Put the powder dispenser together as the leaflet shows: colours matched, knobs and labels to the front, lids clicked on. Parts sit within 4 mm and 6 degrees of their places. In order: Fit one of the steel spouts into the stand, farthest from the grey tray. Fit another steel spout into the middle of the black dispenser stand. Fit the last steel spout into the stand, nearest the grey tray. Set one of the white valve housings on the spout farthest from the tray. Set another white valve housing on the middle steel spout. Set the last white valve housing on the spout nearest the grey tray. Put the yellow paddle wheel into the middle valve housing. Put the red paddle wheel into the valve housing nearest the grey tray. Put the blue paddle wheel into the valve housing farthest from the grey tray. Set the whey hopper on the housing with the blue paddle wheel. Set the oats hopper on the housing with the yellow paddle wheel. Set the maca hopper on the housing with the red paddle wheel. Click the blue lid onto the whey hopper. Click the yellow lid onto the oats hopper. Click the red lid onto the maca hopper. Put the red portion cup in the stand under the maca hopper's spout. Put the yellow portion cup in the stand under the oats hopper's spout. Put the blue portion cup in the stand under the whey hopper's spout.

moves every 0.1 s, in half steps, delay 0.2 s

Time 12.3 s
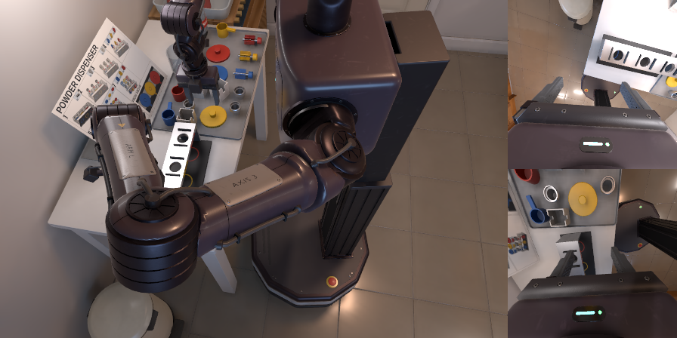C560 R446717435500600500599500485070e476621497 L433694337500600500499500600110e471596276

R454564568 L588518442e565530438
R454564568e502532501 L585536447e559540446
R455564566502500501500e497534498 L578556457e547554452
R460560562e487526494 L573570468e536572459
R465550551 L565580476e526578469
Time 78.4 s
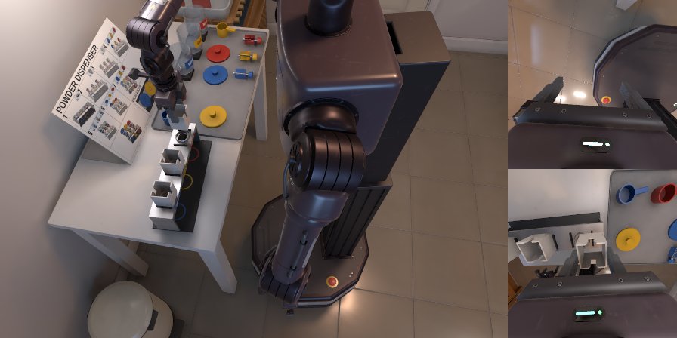C560 R428717421500600500513500599051e460624482 L509839311500600500499500600110e504695295

R501508491
R504504498500498500500
hold
hold
hold
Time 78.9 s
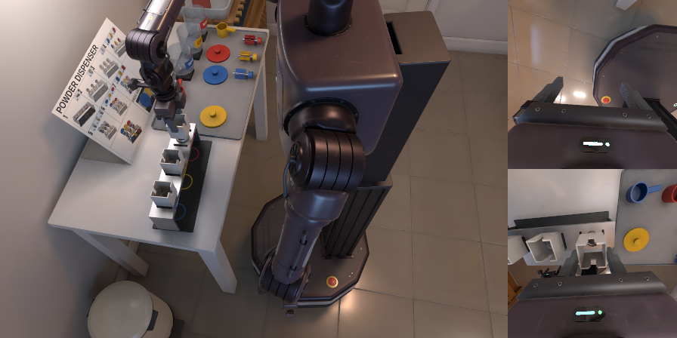C560 R428719417500600500512500599051e457625479 L509839311500600500499500600110e504695295

hold
R501500503
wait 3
R502506501
R502514501
R500518500
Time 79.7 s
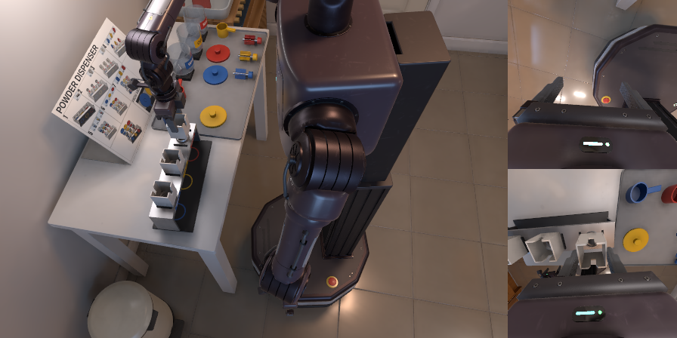C560 R428720417500600500512500599051e458625479 L509839311500600500499500600110e504695295

R500518500
R502518501e496504495
R502518501498502499500e495506497
R502516501e498506496
R503514499
